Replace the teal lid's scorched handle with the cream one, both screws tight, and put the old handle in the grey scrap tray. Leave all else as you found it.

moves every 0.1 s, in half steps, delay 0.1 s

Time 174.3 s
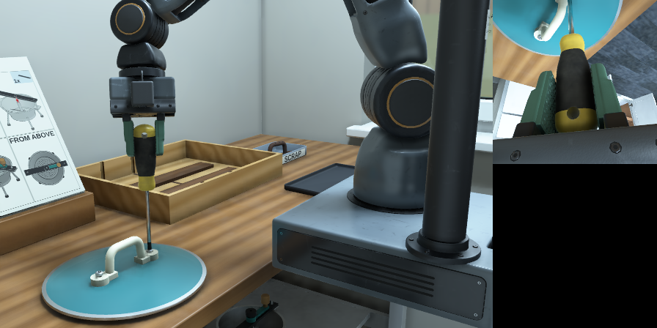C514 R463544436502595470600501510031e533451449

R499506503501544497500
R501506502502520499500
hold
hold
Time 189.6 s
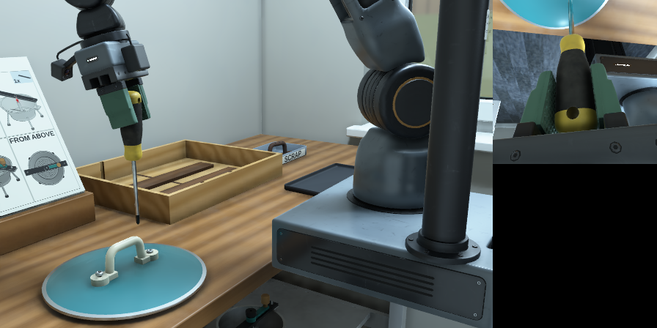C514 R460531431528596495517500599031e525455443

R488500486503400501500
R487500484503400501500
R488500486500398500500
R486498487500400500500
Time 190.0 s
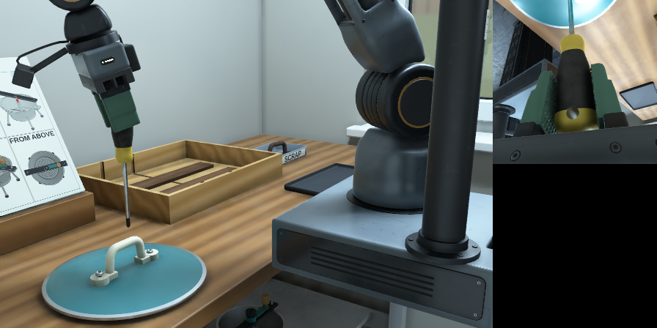C514 R457531428523596516444500583031e524456439

R486498487502400499500
R487498484502398499500
R487500484501398502500
R488500486501400502500
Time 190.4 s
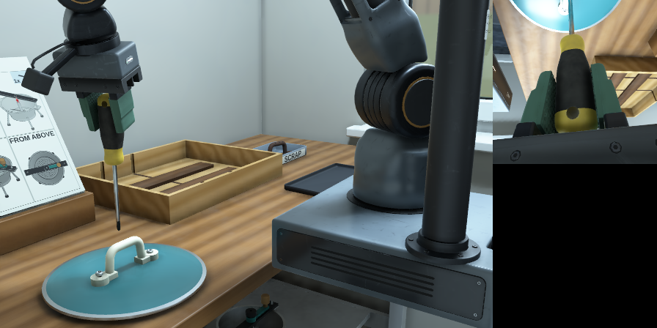C514 R454531424503596528400501510031e529454436

R488498486502400499500
R487498484502400499500
R487498484502400499500
R489498483502400499500
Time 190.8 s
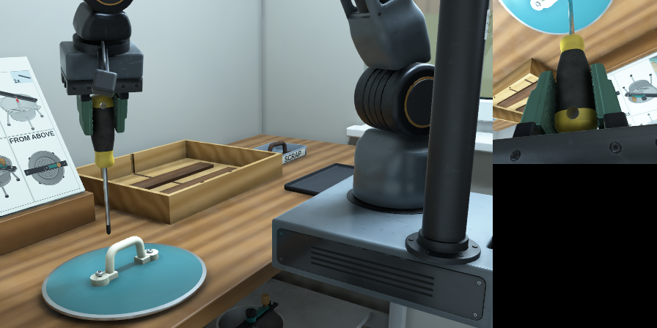C514 R451531421485596524416500446031e533452437

R487500484502402499500
R488504486501406502500
R491508487501414502500
R495518489502434499500
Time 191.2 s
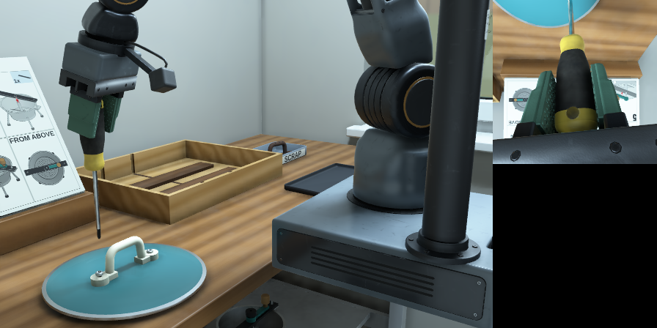C514 R449531418472596507475500403031e536450439

R494530492502454499500
R495536496500476500500
R500536500500492500500
R503528501500498500500
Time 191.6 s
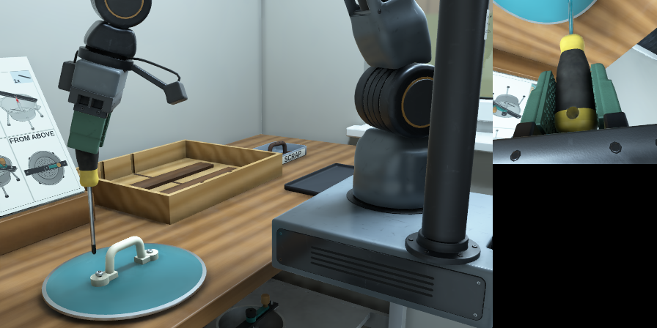C514 R448538416472596497512500401031e533451439

R500516500
R500506500
hold
hold
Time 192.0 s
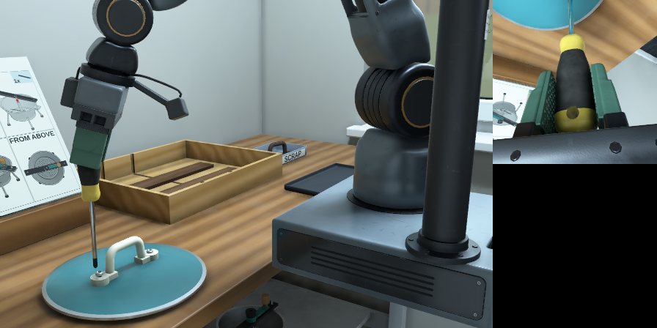C514 R448541416471596497513500401031e533452439

hold
R501500502
R502500504
hold
R503500501501500497500
R503500501
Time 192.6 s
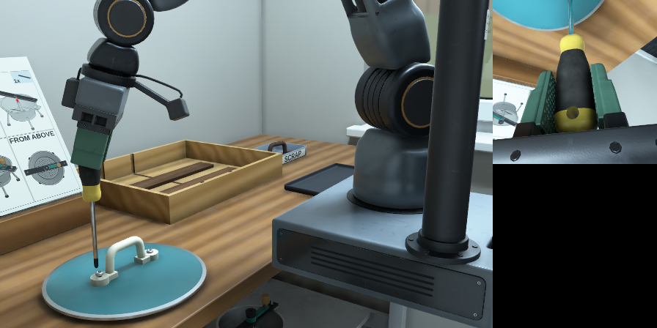C514 R448541416471596497513500401031e533452439

hold
R501498502
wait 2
R500506500
R500514500
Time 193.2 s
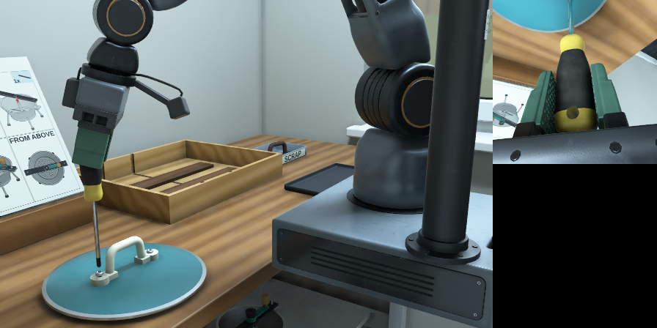C514 R448541417473596497513501401031e533452439

R500516500
R501512502500504500500
R501508502500524500500
R499508503500548500500
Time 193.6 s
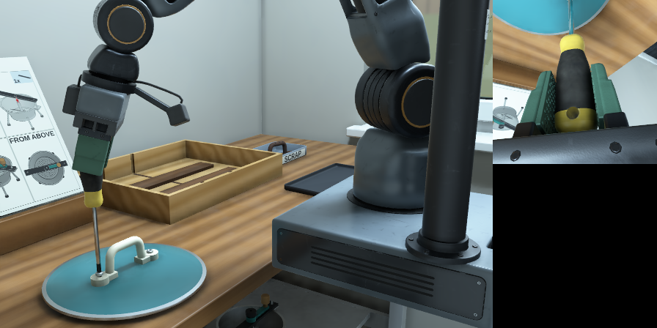C514 R448544417472596497511500401031e532452439

R499508503499572498500
R499508503497592499500
R501508502498604501500
R501508502498612501500
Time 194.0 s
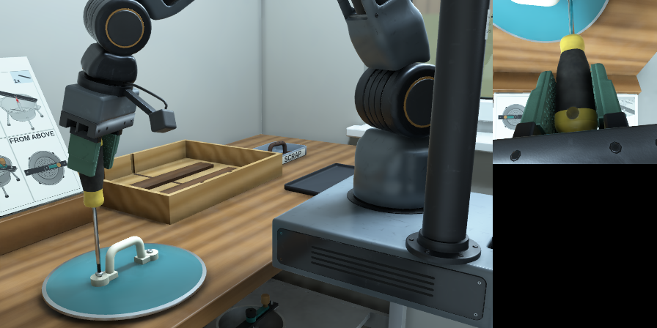C514 R448544417475596511461500408031e530453437

R499508503497614499500
R499510503498612501500
R501508502498594501500
R501508502499568503500
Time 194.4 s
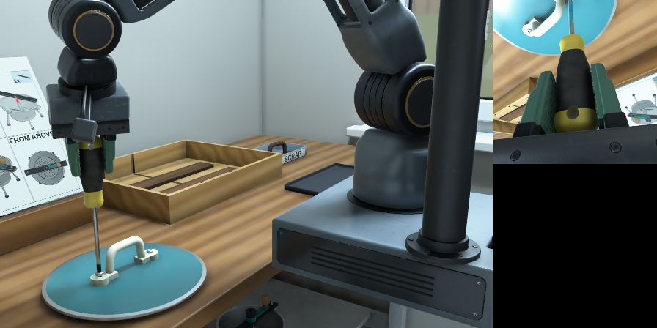C514 R448544417492596526405501468031e523458432

R501508502501540502500
hold
hold
R499500503
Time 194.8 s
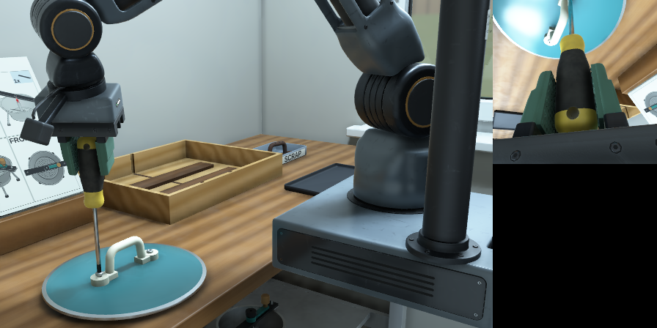C514 R449544417501596527400501501031e520460432

R499494503501496502500
R498490501503478501500
R498490501503452501500
R499496498502422499500
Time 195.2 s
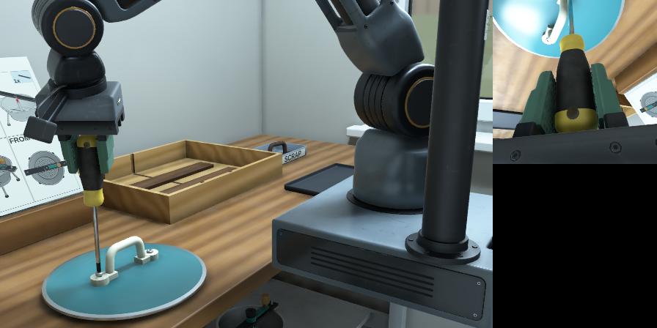C514 R449543418499596528400501494031e521459432

R499498498500400500500
R499498498501390502500
R499498498503388501500
R499498498502392499500
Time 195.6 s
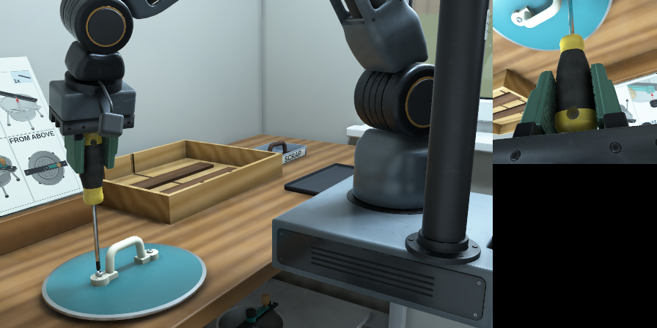C514 R448543417479596518436500423031e529454436

R500498500502398499500
R500498500503414501500
R502500499503432501500
R500504500500460500500
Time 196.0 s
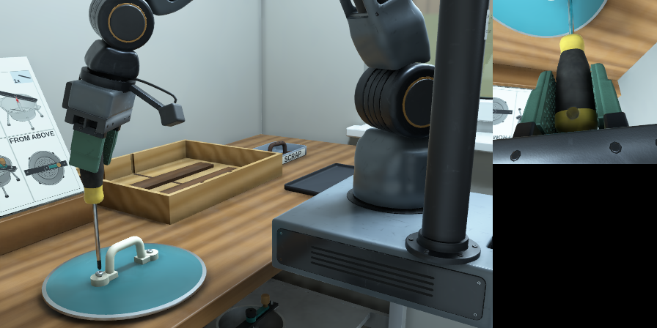C514 R448542417472596502495501400031e532452438

R500510500
R500512500
R500510500
R500506500500518500500
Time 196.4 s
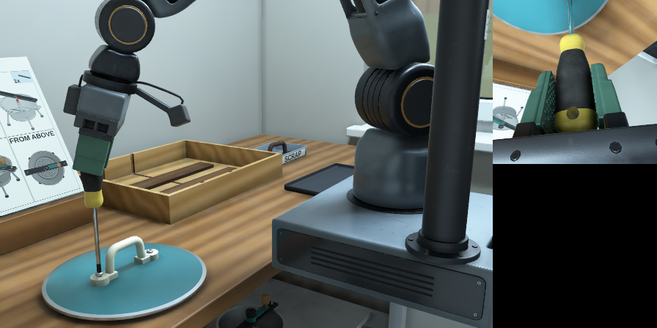C514 R448544417472596497512500401031e532452439

R500506500500542500500
R498506501499566498500
R499506503499588498500
R499506503497600499500
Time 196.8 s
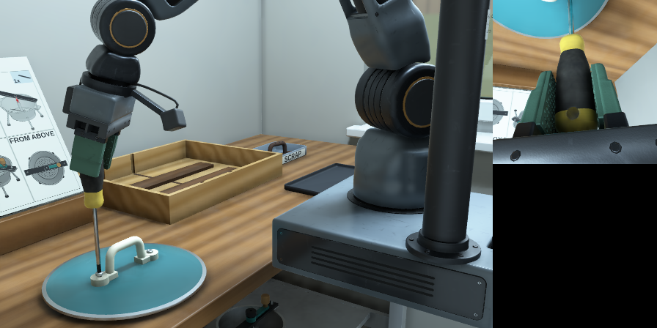C514 R448544417473596507475500403031e530453437

R501508502498606501500
R501508502498608501500
R501508502498608501500
R502508504498608501500
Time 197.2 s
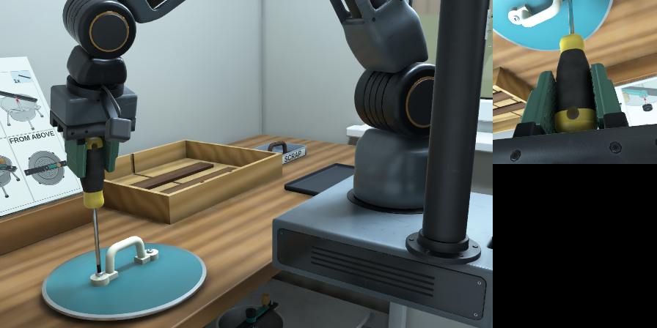C514 R448544417487596525413501450031e524457433

R502508504498608501500
R502508504498608501500
R501508502498608501500
R503508501501608502500
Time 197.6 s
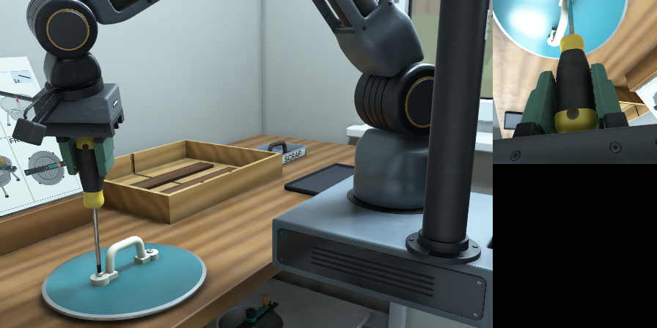C514 R449544417509596526404501528031e516462431

R503508501501608502500
R501508502501608502500
R501508502500608500500
R501510502500608500500
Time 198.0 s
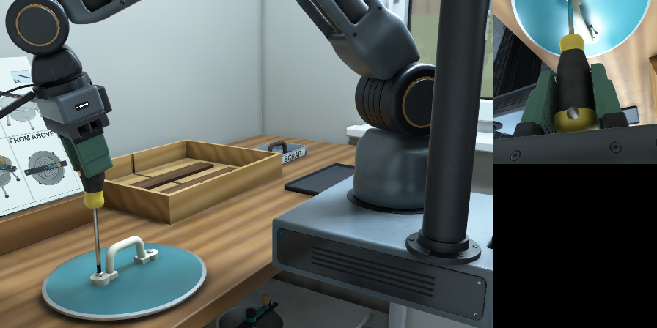C514 R449544417524596514445502584031e513465433

R501510502501608502500
R501510502503606501500
R500510500502608499500
R500510500502608499500
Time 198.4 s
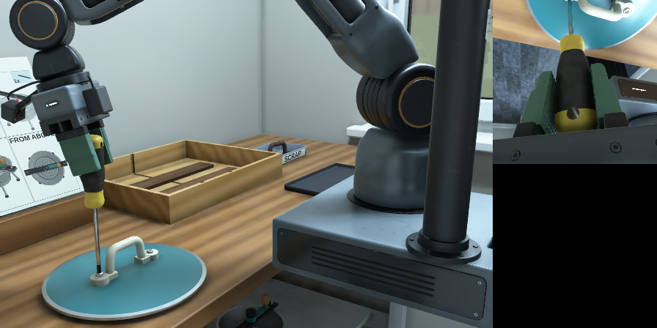C514 R449544417526596489532502595031e514463438

R500508500502608499500
R500508500502608499500
R498508501501606497500
R498508501501592497500
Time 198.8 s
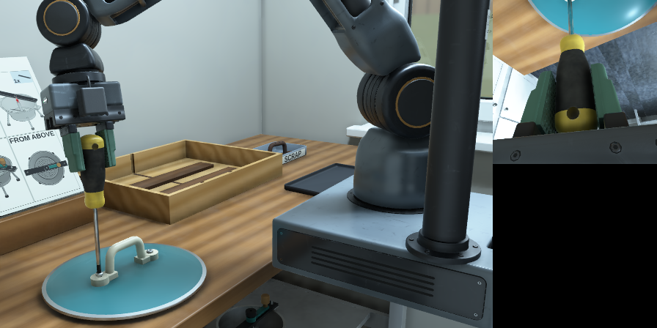C514 R449544416510596473591502542031e520458442

R498508501502570499500
R500508500502542499500
R500508500502516499500
hold
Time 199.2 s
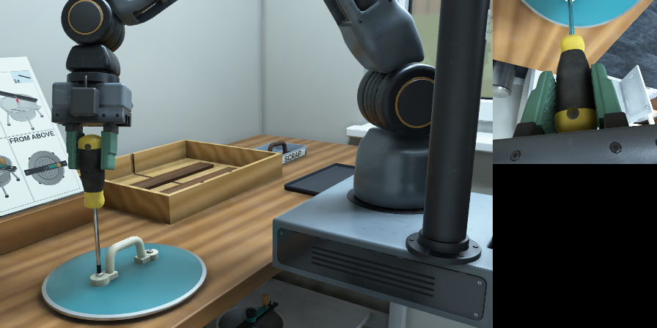C514 R449544416499596471600501499031e523456442

hold
R500500500
R500494500504496498500
R500492500504478498500
R502494499503454501500
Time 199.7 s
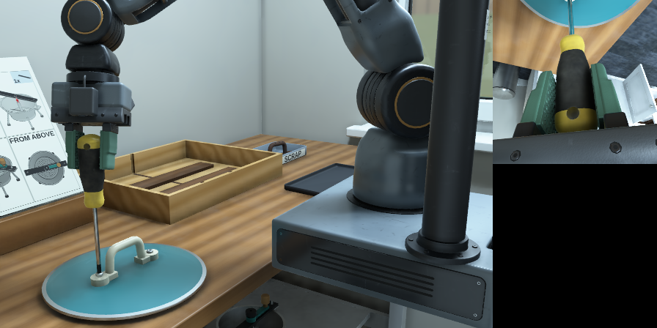C514 R449544416500596472600501500031e523456442

R500496500503426501500
R501498502502406499500
R501500502502398499500
R503500501502396499500
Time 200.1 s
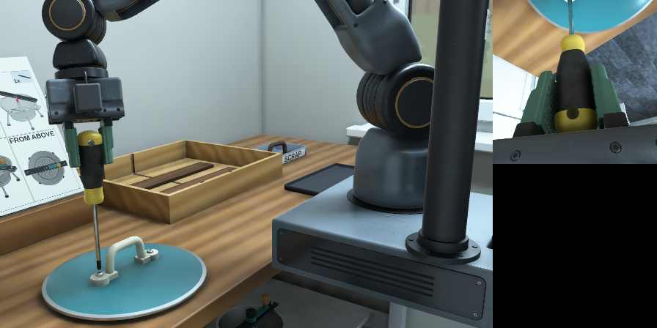C514 R449543416516596478581500559031e517460440

R503500501502394499500
R501500502502394499500
R499500503502396499500
R501500502500396500500
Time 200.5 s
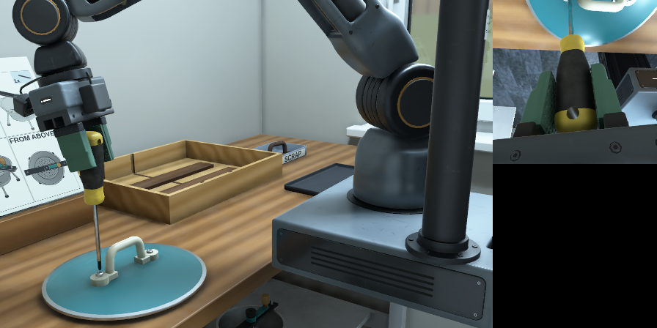C514 R449543417527596496513500599031e513464436

R499500503501394502500
R499500503503394501500
R500498500502394499500
R497498499502396499500
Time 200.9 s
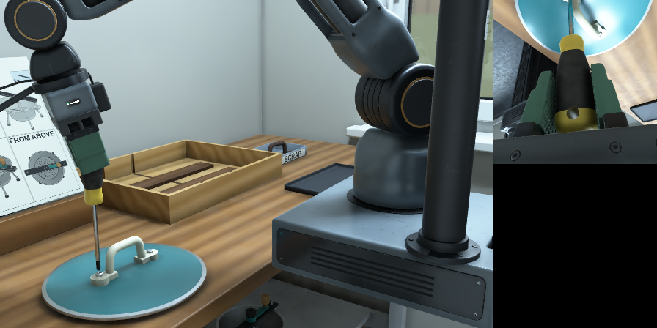C514 R449543417523596515446500584031e514464433

R498498501502394499500
R498498501502394499500
R498498501501394502500
R497498499501394502500
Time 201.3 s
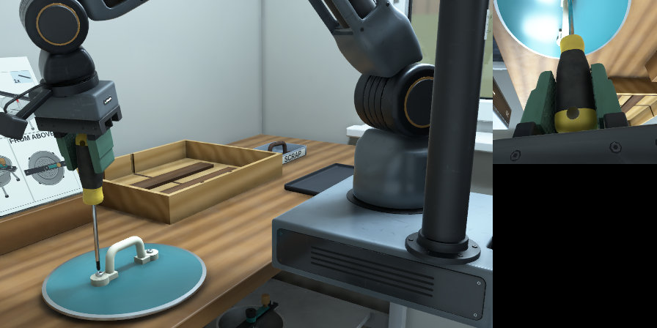C514 R449543417503596527400500509031e521459432

R499498498502396499500
R499500498502396499500
R499500498502394499500
R500498500502396499500
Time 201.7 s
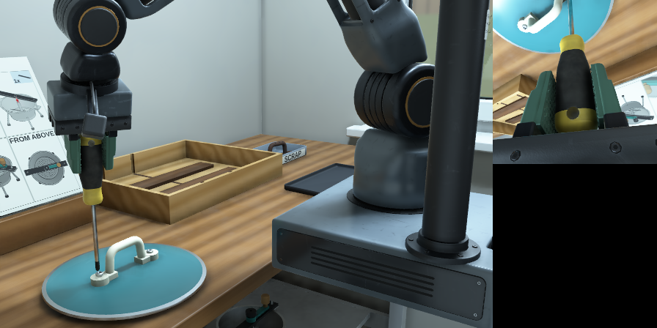C514 R448543417482596520425500434031e528455435

R499498498502398499500
R499500498503400501500
R500500500501418502500
R500500500500438500500
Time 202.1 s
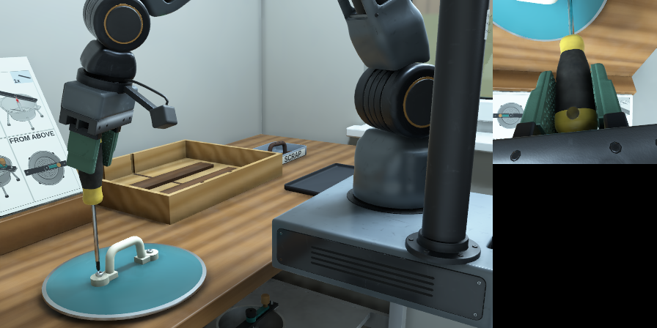C514 R448543417473596503491500400031e532452439

R500502500502464499500
R500508500
R502512499
R500510500500502500500
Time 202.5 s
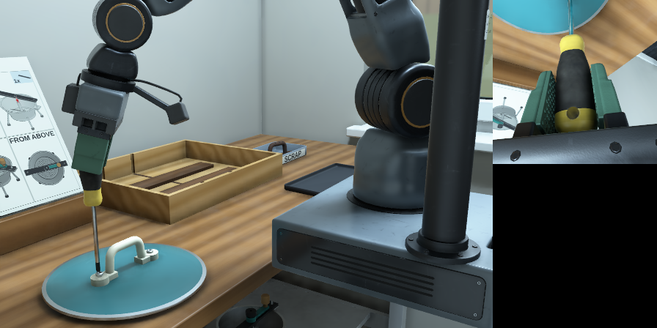C514 R448544417473596497513500401031e531452439

R500506500498520501500
R499506503498544501500
R498506501498570501500
R498506501497590499500
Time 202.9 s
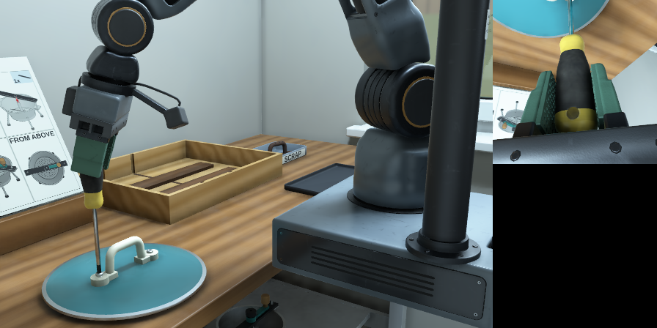C514 R448544417473596501497500400031e531452438

R500506500497602499500
R501508502498606501500
R501508502496606502500
R501508502496606502500
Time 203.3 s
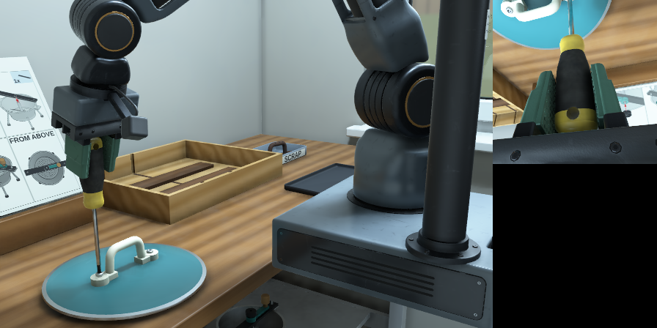C514 R448544417481596519430501428031e527455434

R501508502498608501500
R500508500498608501500
R501508502498606501500
R503508501499606503500
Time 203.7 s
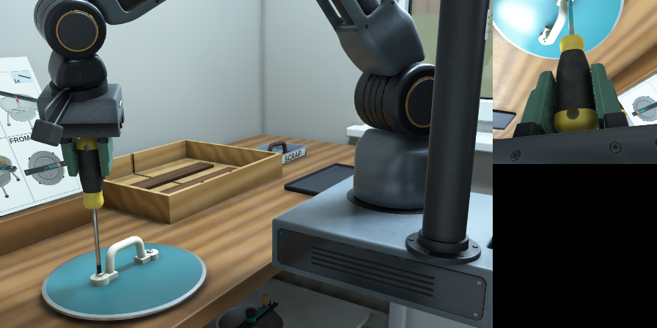C514 R449544417501596527400501501031e520460431

R503508501499608503500
R501508502498608501500
R500508500498608501500
R500508500501608502500
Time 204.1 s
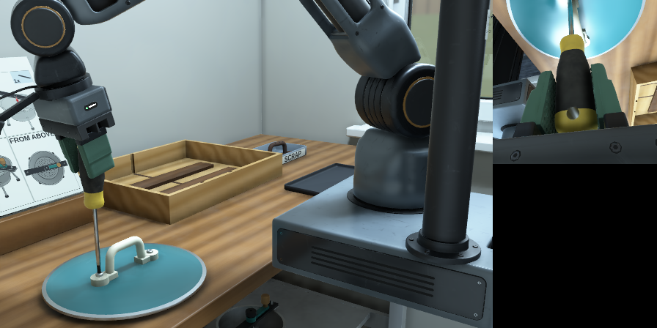C514 R449544417520596518431501572031e514464432

R500508500501606502500
R500508500500608500500
R500510500500608500500
R500510500502608499500
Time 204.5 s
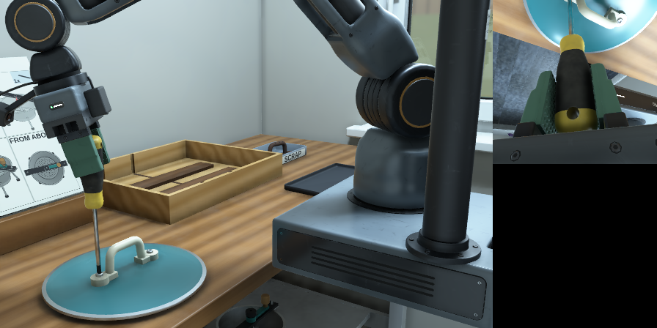C514 R449544417527596494515502599031e513464437

R500510500502606499500
R498508501502608499500
R498508501502608499500
R498508501502606499500
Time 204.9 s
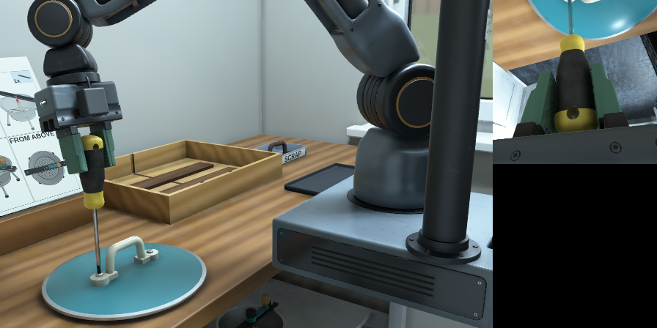C514 R449544416517596478576501565031e516461440

R498508501502590499500
R500508500502566499500
R500508500502538499500
R500508500502514499500
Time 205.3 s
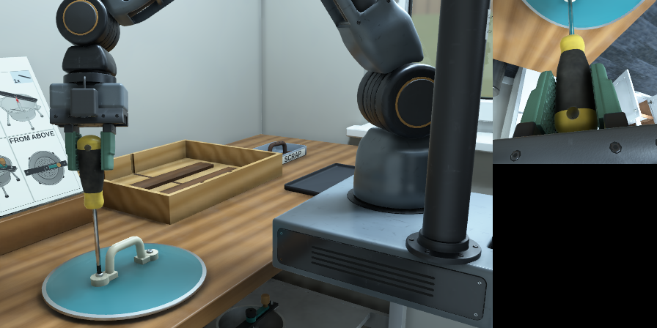C514 R449544416501596472600501505031e522457442

hold
hold
R501500502
R500494500502498499500
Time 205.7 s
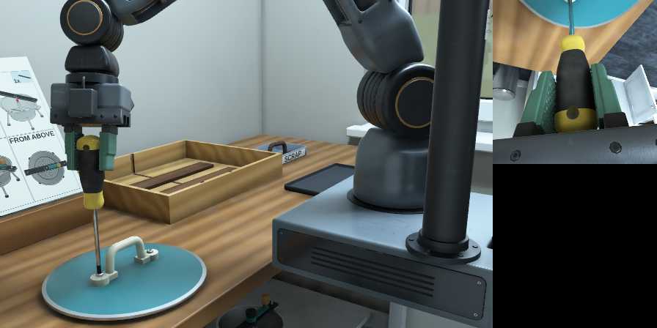C514 R449544416499596472600501499031e523456442

R500492500502478499500
R503492501503454501500
R501496502503428501500
R503498501502406499500
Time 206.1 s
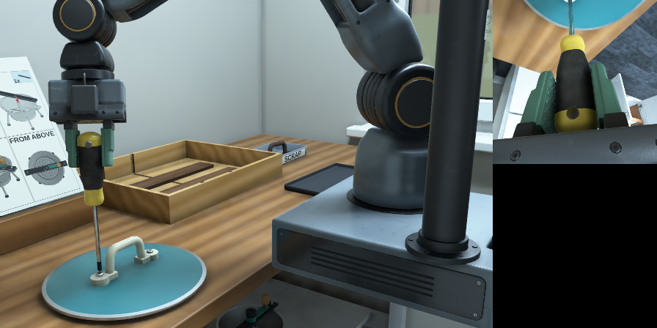C514 R449543416508596475595501532031e520458441

R503502501502396499500
R501500502502394499500
R501500502502394499500
R501500502502394499500
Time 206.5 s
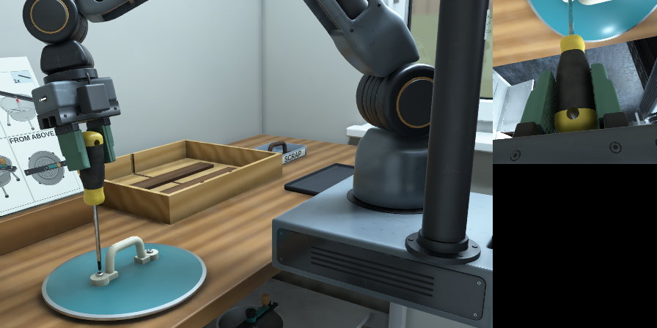C514 R449543417524596489542500591031e514463438

R501500502502394499500
R500500500500394500500
R499500503500396500500
R499498503502396499500
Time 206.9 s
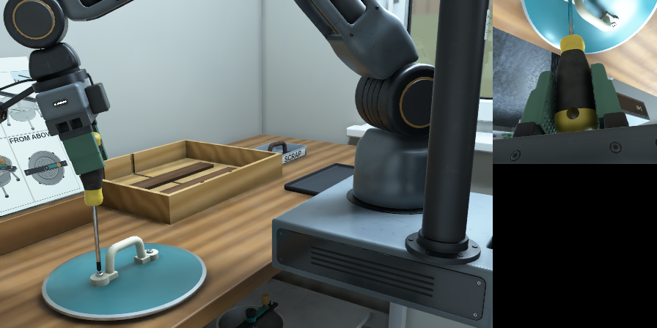C514 R449543417526596507473501596031e513465435

R498498501503394501500
R498498501501396502500
R500498500502396499500
R498498501502396499500
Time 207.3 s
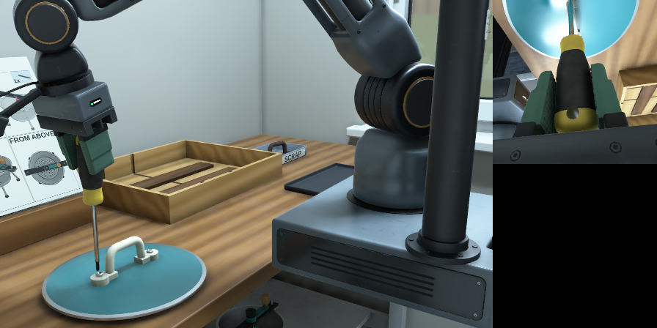C514 R449543417511596525408500538031e517462432

R497500499502394499500
R497498499500394500500
R499498498500396500500
R499498498503394501500
